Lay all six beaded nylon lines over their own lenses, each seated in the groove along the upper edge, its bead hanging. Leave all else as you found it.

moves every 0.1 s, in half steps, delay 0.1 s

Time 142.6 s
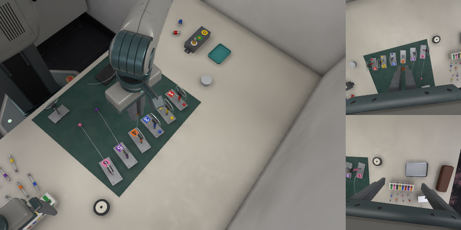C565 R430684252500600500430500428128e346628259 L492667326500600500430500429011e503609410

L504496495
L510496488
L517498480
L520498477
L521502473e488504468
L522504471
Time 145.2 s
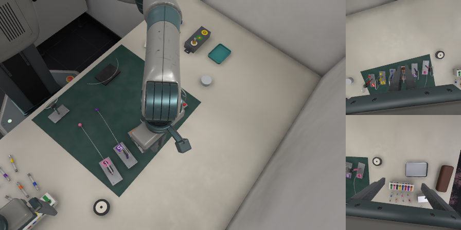C565 R430684252500600500430500428128e346628259 L506679310501600500430500429011e500618396

L473474572e526482559
L464474582e528480569
L450478592e529482577
L438484597e526482577
L430492600e523486578
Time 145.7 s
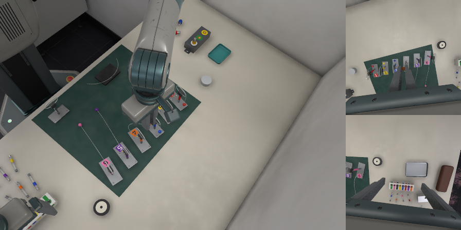C565 R430684252500600500430500428128e346628259 L498675327501600499430500429011e506613412

L425498599e520490572
L427514598e519498567
L429528595503500503500e519506561
L432546592e520516557
L436560587e519524548
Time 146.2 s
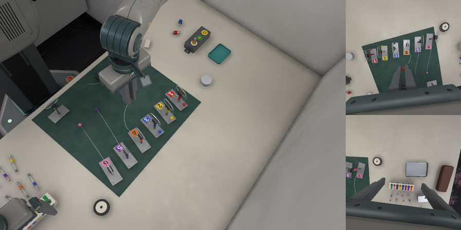C565 R430684252500600500430500428128e346628259 L483678347501600499430500429011e510612428

L441572581e519532540
L446582572e519538533
L452592562e519544521
L460600553e518550513
L469602542e517554504
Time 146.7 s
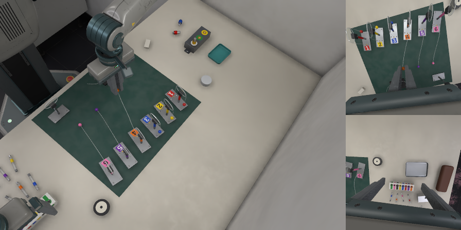C565 R430684252500600500430500428128e346628259 L472697361501600500430500429011e514619435

L477598533e516554500
L485584521
L488568514
L493548508
L496534505
